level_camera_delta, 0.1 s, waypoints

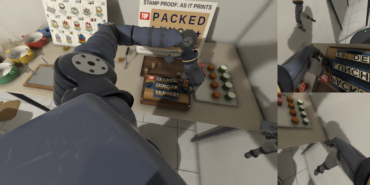R 420 437 40, 0 100 0, 83 0 56, 96, tips 15 -12 123, 21 106 124, 4 106 125, -13 107 122, -28 104 102. L 232 469 295, 1 100 0, -56 0 83, 20, tips 16 -22 124, 15 -71 125, 6 -43 74, -10 -40 66, -21 -39 59. Base. Head 56 60. Camera 547, 0 87 50, 100 0 0

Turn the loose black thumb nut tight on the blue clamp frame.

R500500499 L500499500500500500493t500495500i500505500m500500499r500500499l500500500 B500500500 E496499
